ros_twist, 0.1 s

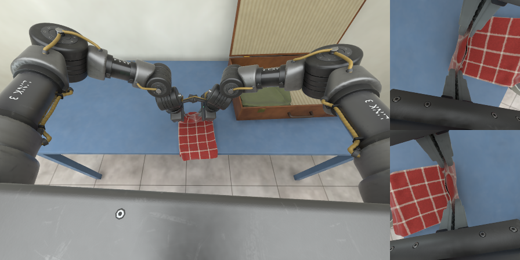R 567 -2 135, 30 31 -91, 94 10 34, 3. L 559 85 135, 36 -14 -92, -93 -9 -35, 2. Base. Head 3 60. Camera 124 3 750, 49 3 -87, 5 -100 0

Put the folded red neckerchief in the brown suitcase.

right_twist: {linear: {x: 0.000, y: 0.000, z: 0.000}, angular: {x: 0.00, y: 0.00, z: 0.00}}
right_gripper: {position: 0.000}
left_twist: {linear: {x: 0.000, y: 0.000, z: 0.000}, angular: {x: 0.00, y: 0.00, z: 0.00}}
left_gripper: {position: 0.000}
cmd_vel: {linear: {x: -0.076, y: 0.000}, angular: {z: 0.01}}
head: {pan: 0.00, tilt: 0.00}
